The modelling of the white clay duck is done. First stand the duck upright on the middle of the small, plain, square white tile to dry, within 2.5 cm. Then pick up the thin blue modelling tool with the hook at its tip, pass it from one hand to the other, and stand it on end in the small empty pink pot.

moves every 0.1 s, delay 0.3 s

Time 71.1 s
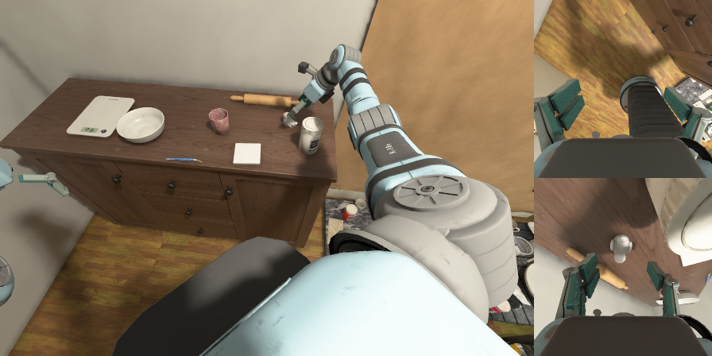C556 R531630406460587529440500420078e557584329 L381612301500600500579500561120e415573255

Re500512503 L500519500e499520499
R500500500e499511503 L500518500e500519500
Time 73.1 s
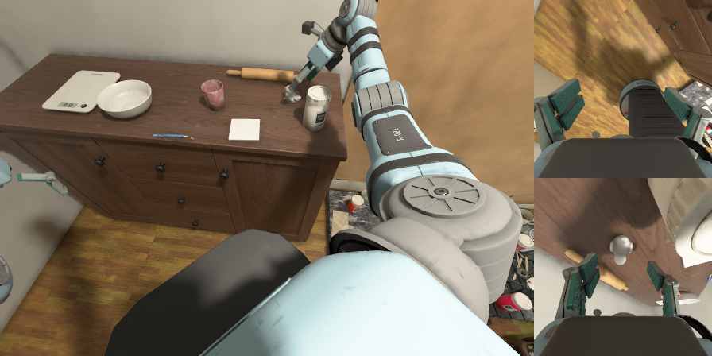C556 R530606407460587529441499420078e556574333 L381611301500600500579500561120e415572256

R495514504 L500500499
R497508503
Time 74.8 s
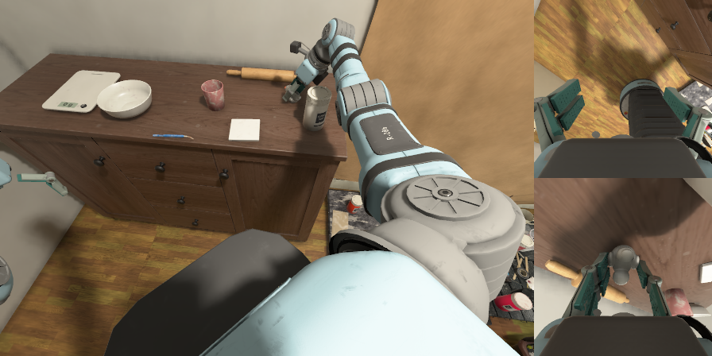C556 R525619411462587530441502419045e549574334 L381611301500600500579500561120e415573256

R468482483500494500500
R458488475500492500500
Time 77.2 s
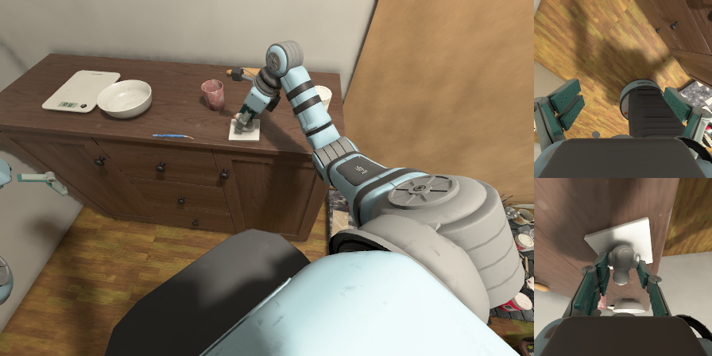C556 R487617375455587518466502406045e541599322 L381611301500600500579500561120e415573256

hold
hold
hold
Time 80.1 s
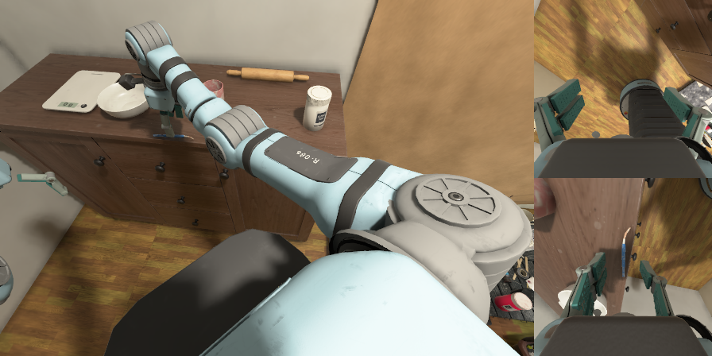C556 R440611366480596519496519402046e492572313 L381611301500600500579500561120e415573256

R498513502
R498507501
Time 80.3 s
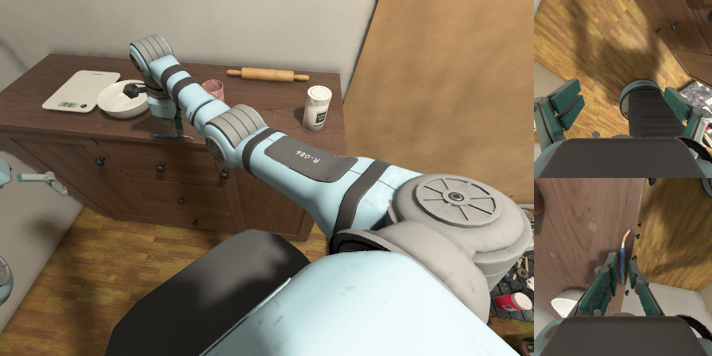C556 R439617367481596519496519402018e492572313 L381611301500600500579500561120e415573256

R499503501
hold
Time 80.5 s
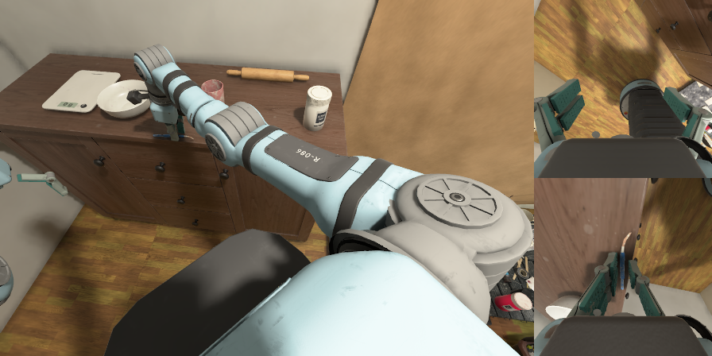C556 R438621367481596519496519402018e492571314 L381611301500600500579500561120e415573256

hold
R499503501500500500483
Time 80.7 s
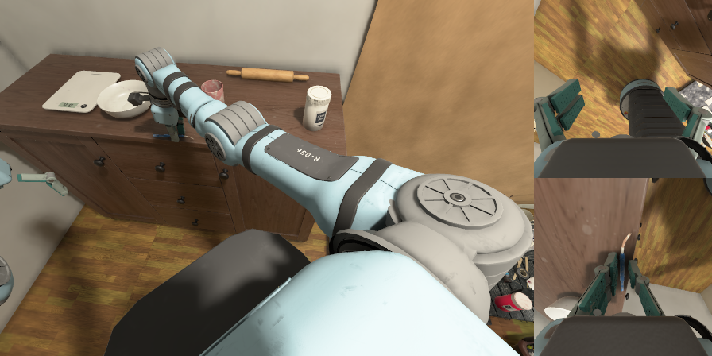C556 R438622368481596519496519402018e491571314 L380611301500600500579500561120e415573256

hold
hold
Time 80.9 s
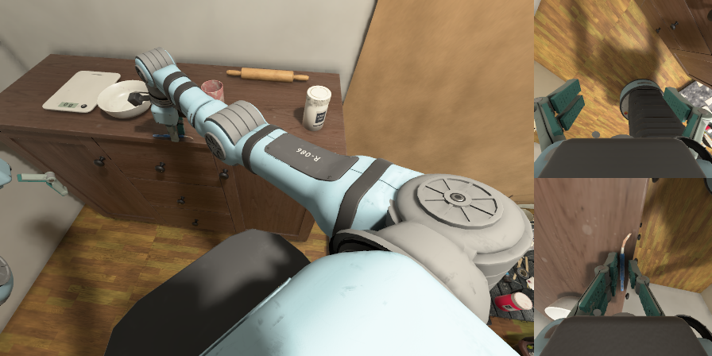C556 R438622368480596519496519402018e491570314 L380611301500600500579500561120e415573256

hold
hold
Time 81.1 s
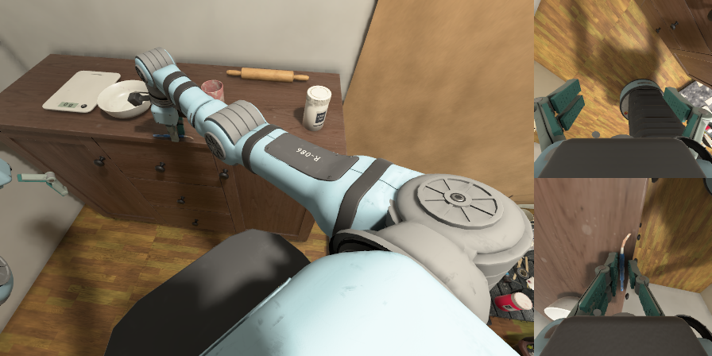C556 R438622368481596519496519402012e491570314 L380611301500600500579500561120e415573256

hold
hold
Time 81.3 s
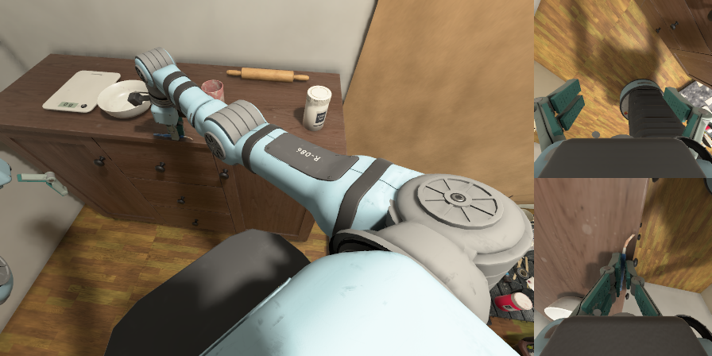C556 R438622368481596519496519402006e491570314 L380611301500600500579500561120e415573256

hold
R502501502
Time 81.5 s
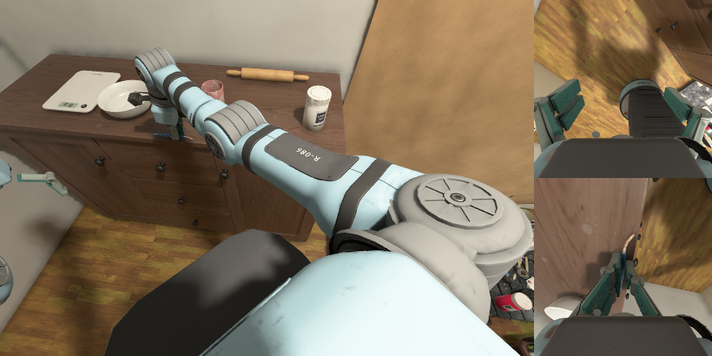C556 R438622368480596520496519402006e491570314 L380611301500600500579500561120e415573256

R504499504
R509494507
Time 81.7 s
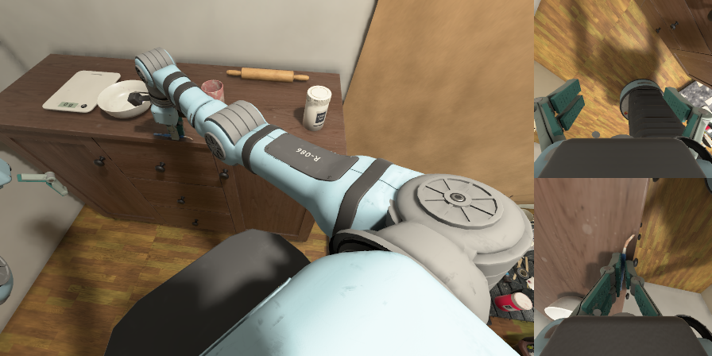C556 R438622368480596520496519402006e491570314 L380611301500600500579500561120e415573256

R512489508
R515486509
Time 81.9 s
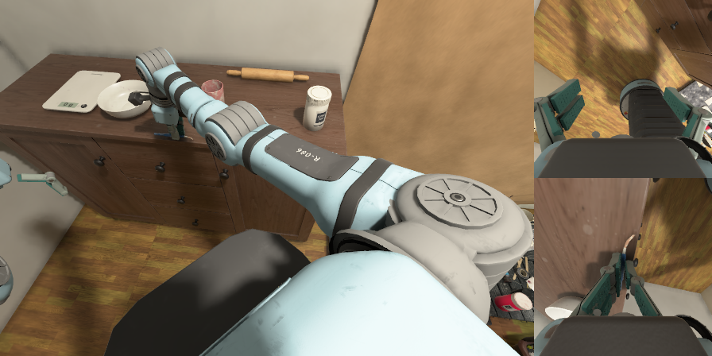C556 R439622368480596520496519402006e492571314 L381611301500600500579500561120e415573256

R516485510
R512488508
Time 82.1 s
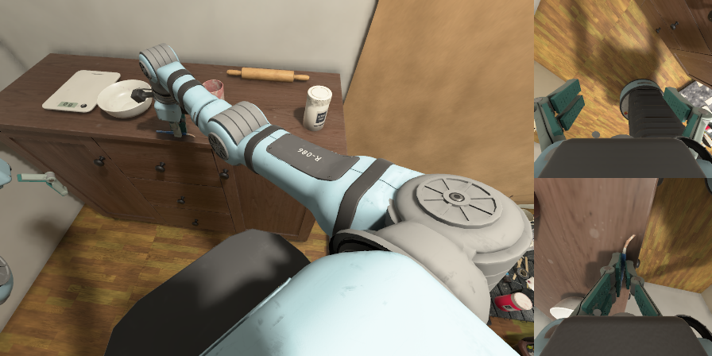C556 R441620370480596520496519402005e493571314 L381611301500600500579500561120e415573255

R507493505
R503497502
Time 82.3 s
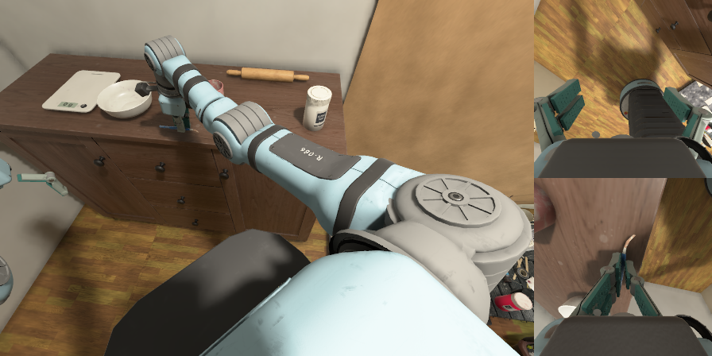C556 R444617372480596520496519402005e494572316 L381611301500600500579500561120e415573256

hold
hold
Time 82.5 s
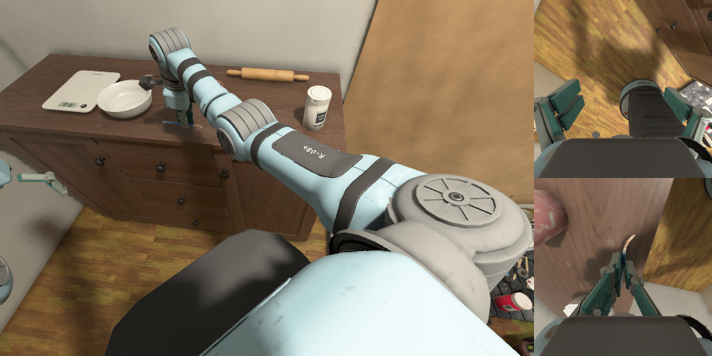C556 R446615373480596519496519402005e496572317 L381611301500600500579500561120e415573256

R498494501499500505500 L503500508503502500460
R496486504497500510500 L507500518507504499460
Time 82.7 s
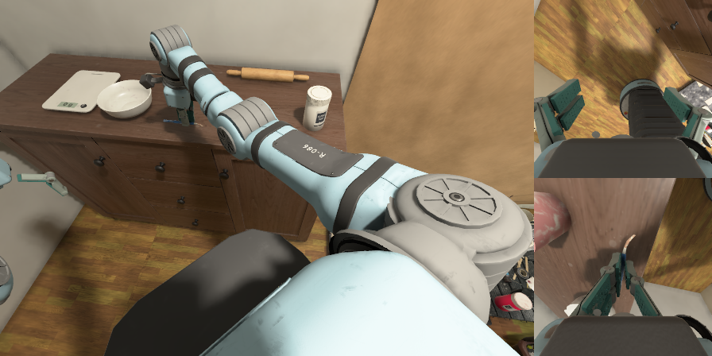C556 R447614374480596519496519402005e496571318 L381611301500600500579500561120e415573256

R495474507495500518500 L514500531514507498460
R495461508494500525500 L520498543520508497460
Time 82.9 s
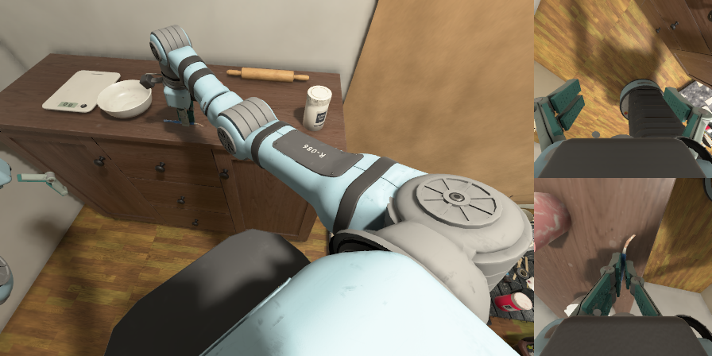C556 R446614374480596519496519402005e496571318 L381611301500600500580500561120e415573256

R497448507494498530500 L526494551524509496460
R500440504495495531500 L531489554526509495469
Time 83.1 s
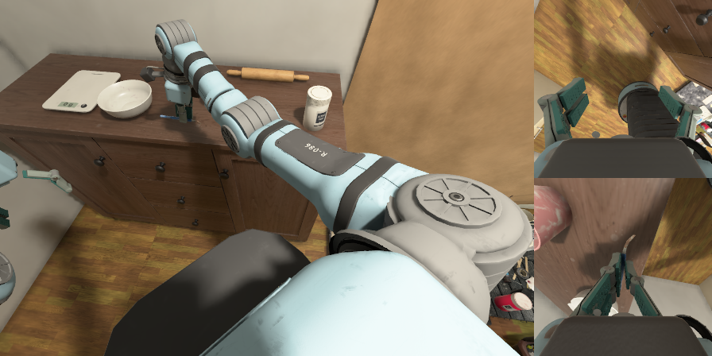C556 R445611375471594517494516401005e498572319 L383611306501600507582495557101e416572256

R505439499496492528500 L533484553527509494500
R508443495497491525500 L534478551528508493500
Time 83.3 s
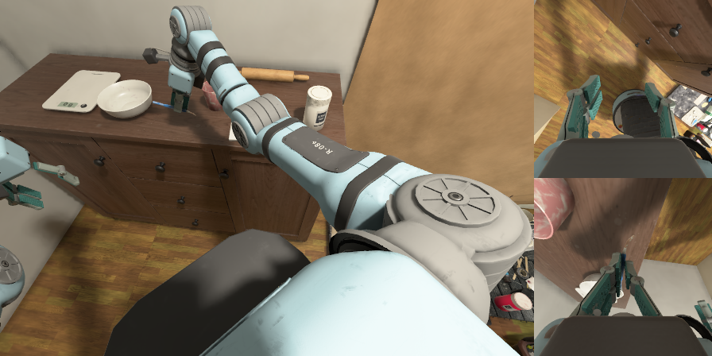C556 R444601376453587514491511401005e502573322 L387611316505597522585485550062e417574257

R507459494499493518500 L534473547528506492500
R505474495499495511500 L535469544529505491500
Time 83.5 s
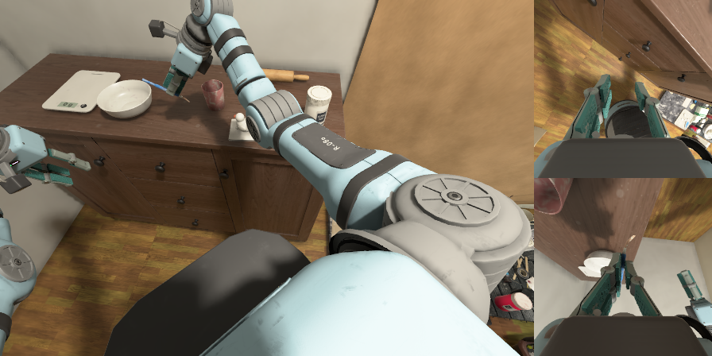C556 R444588377435576510493507400005e507573325 L394608328511592538587473541040e419575258

R502487497 L536463541529504490500
L535458536529503488500
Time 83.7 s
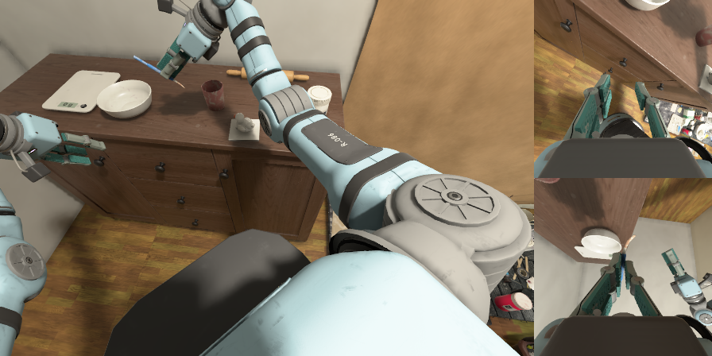C556 R446577376424564505498505400005e513573328 L401604338517582554588462530040e421576259

R500499500500500501500 L534453532529502486500
L532450527529502485500
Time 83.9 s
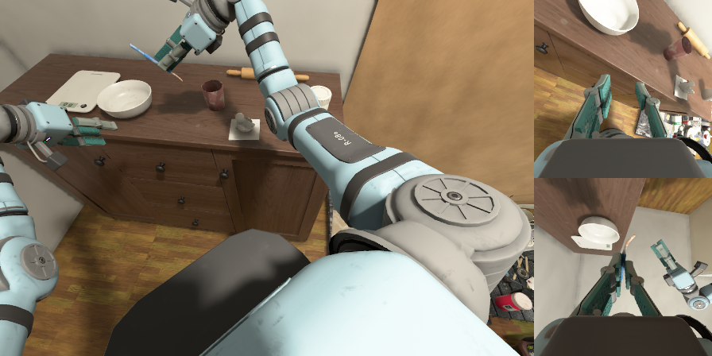C556 R447572375420560502501505400005e516573329 L409597347524569568586452518040e424577260

L527451522527500485500
L523455519523499486500
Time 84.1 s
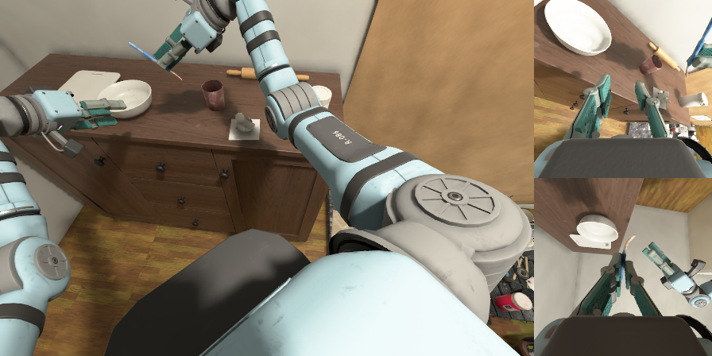C556 R447572375419559502501504400005e516572329 L416588355531552580581442506040e426579260

L518466519517499489500
L514480520511500492500
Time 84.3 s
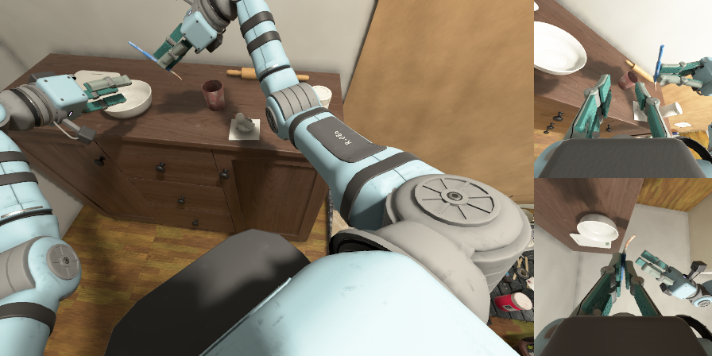C556 R447572375419559502501504400005e516572330 L423577360537532587575434493040e429581261

L511491521506500496500
L509497520
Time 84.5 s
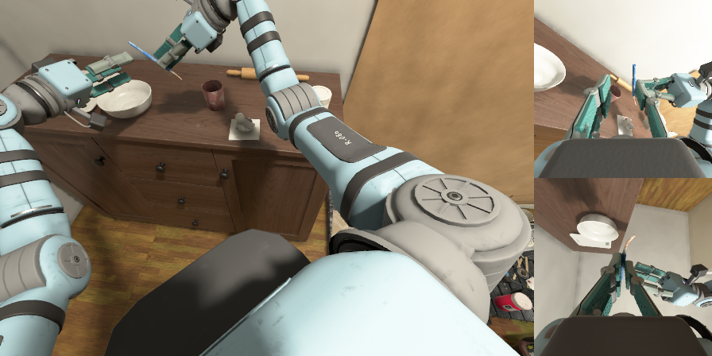C556 R447572375419559502501504400005e516572330 L428568364538515591568429483040e431581262

L506501515
L504502509
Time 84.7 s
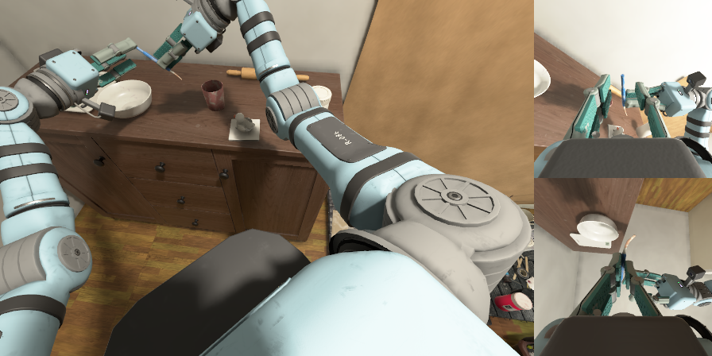C556 R447572375419559502501505400005e516573330 L430565369539507592564427478040e433579263

hold
hold
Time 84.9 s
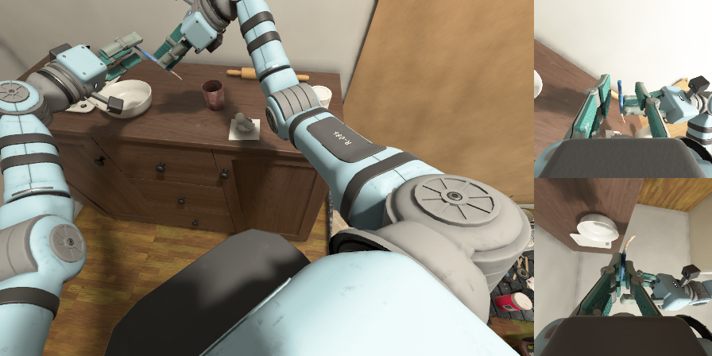C556 R447572375419559502501504400005e516573329 L432565373539506592564427477040e433574265

hold
L500500500500499500460
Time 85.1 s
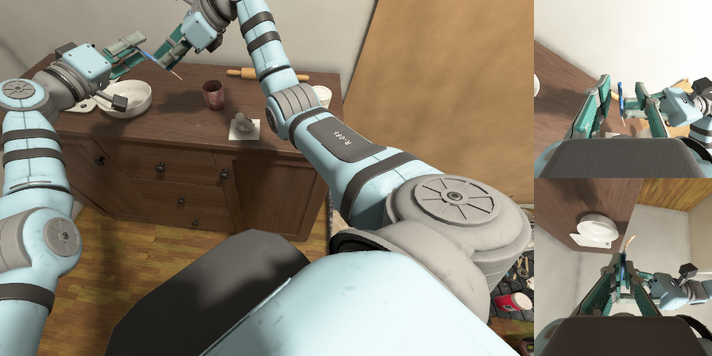C556 R447572375419559502501504400005e516573329 L433565374539506592564427477040e433571266

hold
hold
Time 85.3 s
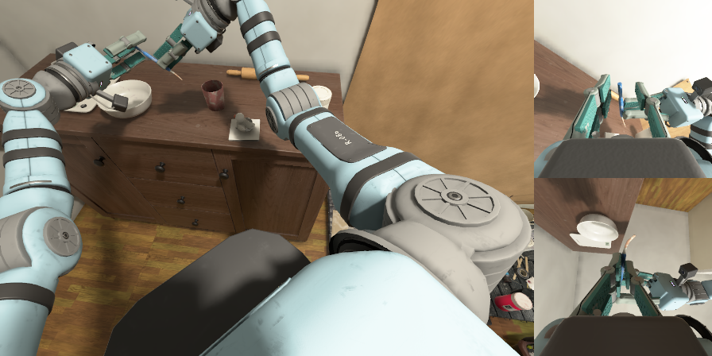C556 R447572375419559502501504400005e516572330 L433565374539506592564427478040e433570266

hold
hold
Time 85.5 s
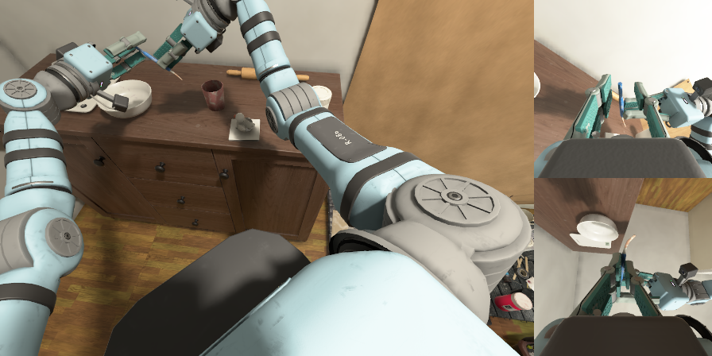C556 R447572375419559502501504400005e516572330 L433565374538506592564427478030e434571266

hold
hold
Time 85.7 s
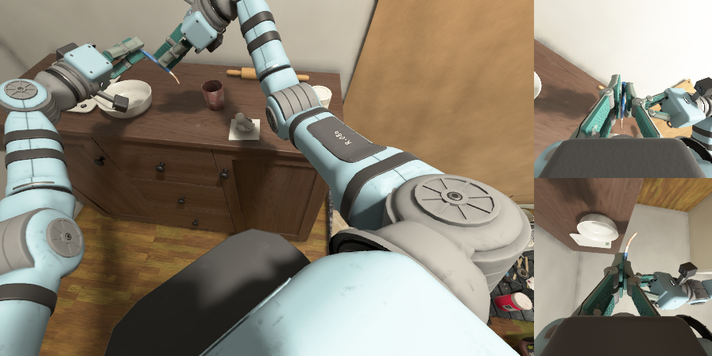C556 R447572375419559502501505400000e516572330 L433565374538506592565427478007e434571266

hold
R500500500 L500500500500500500500
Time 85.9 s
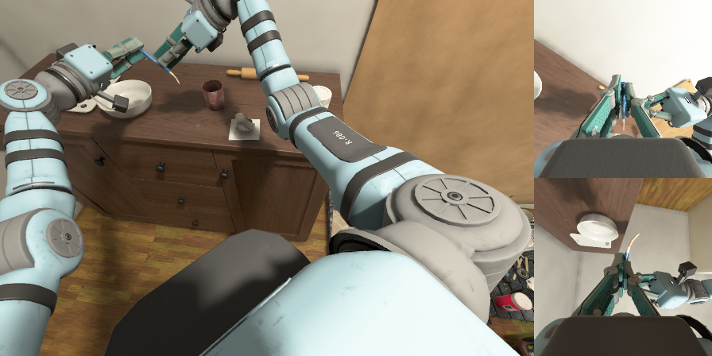C556 R447572375419559502501504400000e516572330 L433565374538507592565427479005e434571266

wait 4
R505496500500500500540
R510493500501500500540
R516493501505499498540
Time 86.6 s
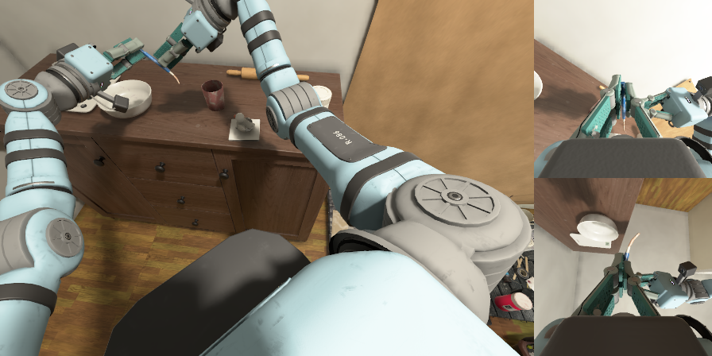C556 R447572375419559502501504400000e516572330 L433566374538507592565427479005e434571266

R518498502510498496540
R514509505517496493540
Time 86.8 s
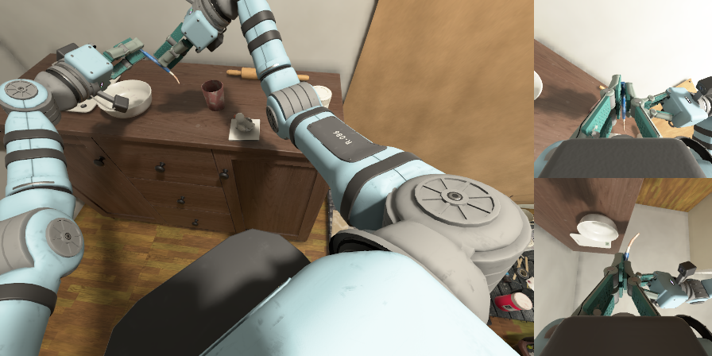C556 R448571375419559502501504400001e517572330 L433566374538507592565427479005e434571266

R506520507523495489540 L500499499500500501500
R502527509527493486500 L501498498501501505500
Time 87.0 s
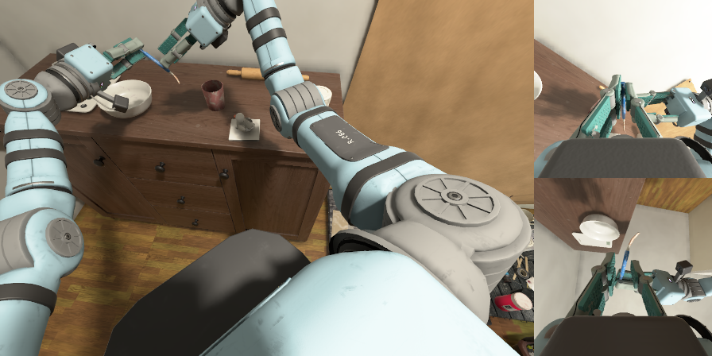C556 R451570375420559503501507400035e518572330 L433566374538507592565427478005e434571266

R502529510529492484500 L503497496502503510500
R503528510528491483500 L506495493504506517500
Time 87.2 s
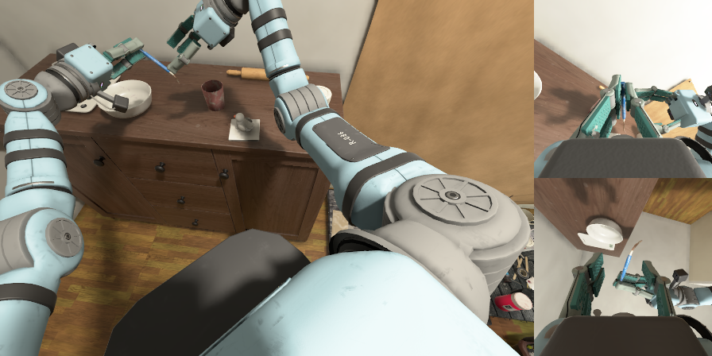C556 R455571376422562509504519402071e520575330 L433566374538507592565427478005e433571266

R504527509527490481500 L508493490505508525500
R504525509526490481500 L508494487505510529500
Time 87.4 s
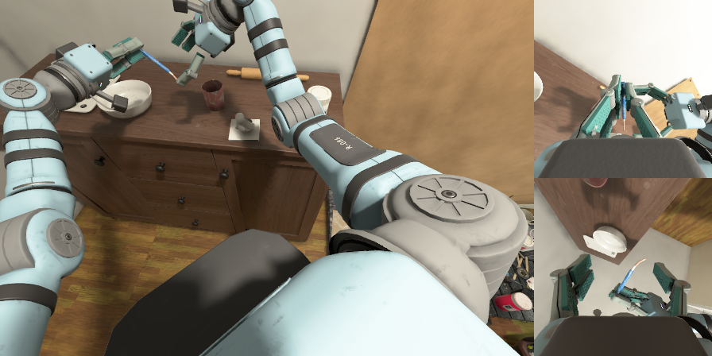C556 R455577378428567518511537408095e518578328 L433565374538507592567430478005e434571266

R505525509526490479500 L507495485505511532500
R506523509524489478500 L504496485505510531500
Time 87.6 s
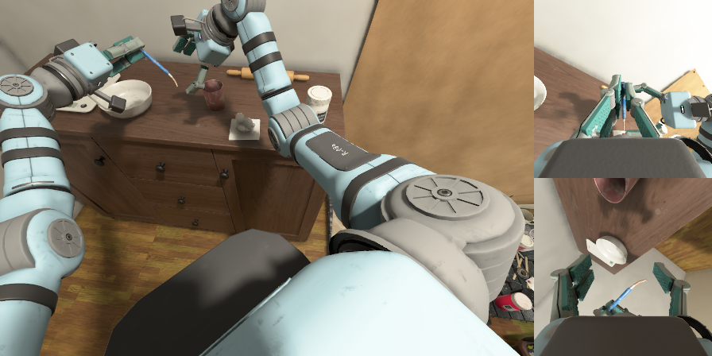C556 R456583380435571528523553419095e517582326 L434564373540510591574439473005e434571266

R506521509523489477500 L502498487505509528500
R506518508522489477500 L501499490503507521500
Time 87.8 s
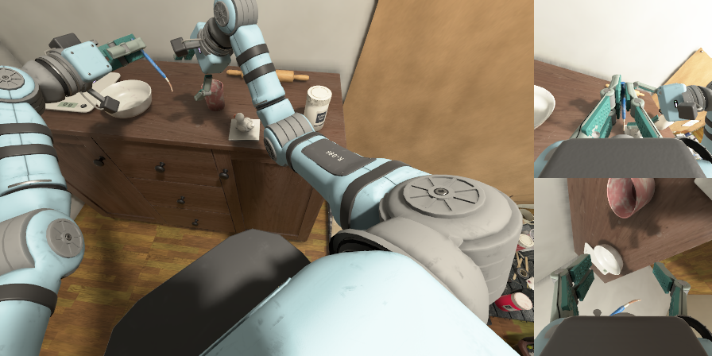C556 R457588382442573537537563432095e515586323 L436563370544515589584457466005e433571266

R507517508521489475500 L500499493501505513500
R507516508521488474500 L500500497500503507500
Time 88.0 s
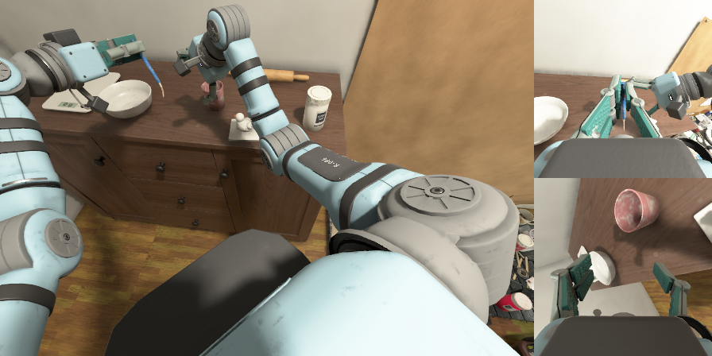C556 R458593384451574545552567447095e513589320 L436562367545522586589478459005e433571266

R507515508520488473500 L500500499500501502500
R506513507518489473500
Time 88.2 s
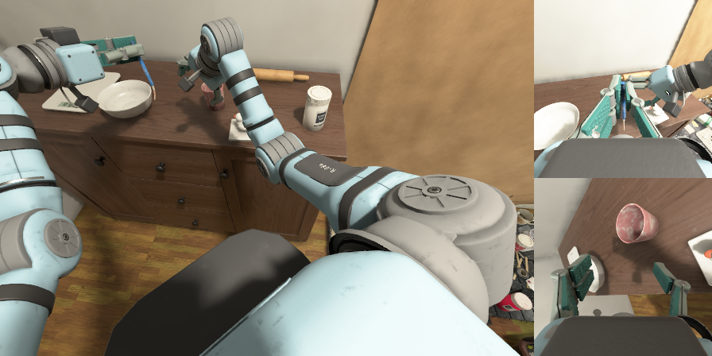C556 R459597386458574553567564463095e511592317 L436562365546527585589494454005e433571266

R505511507517489473500
R505510506516489473500
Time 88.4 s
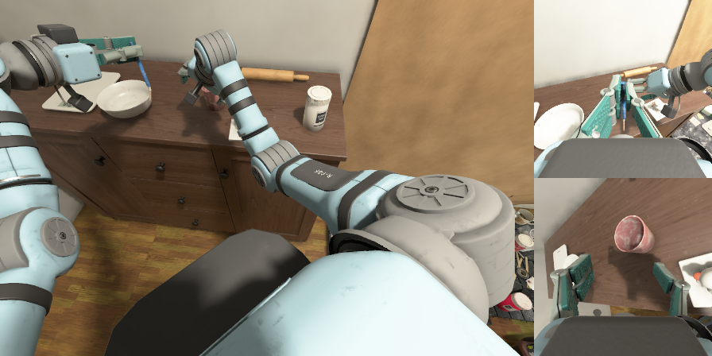C556 R461601388467572561581555478095e509595314 L436562364546529584588499452005e433570266

R504507505513491475500
R503505503509494481500
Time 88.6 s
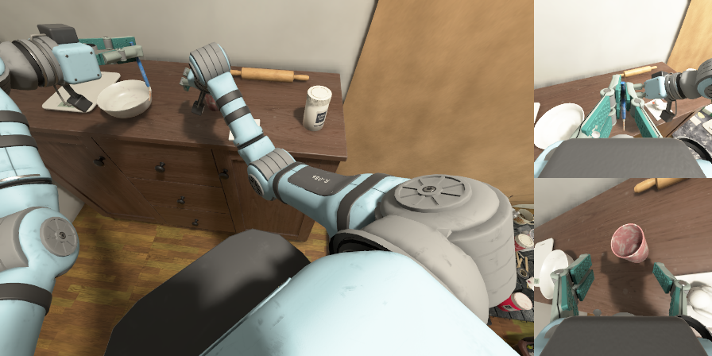C556 R462603390475570567591540492095e507597311 L436562364546530584588499452005e433570266

R502503502506496488500
R501501500503498494500
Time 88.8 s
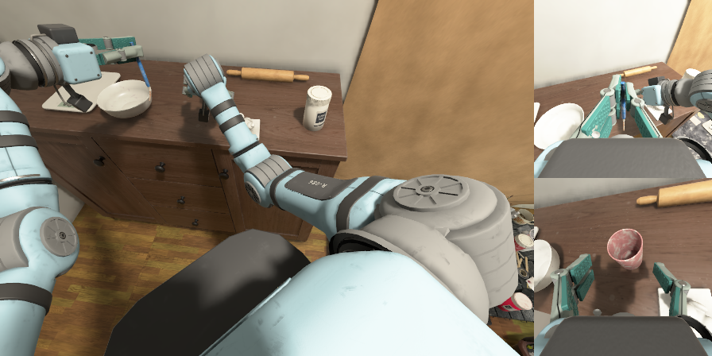C556 R464606391483566573598521504095e505598308 L436562364546530584588499452005e433570266

R500500500
hold
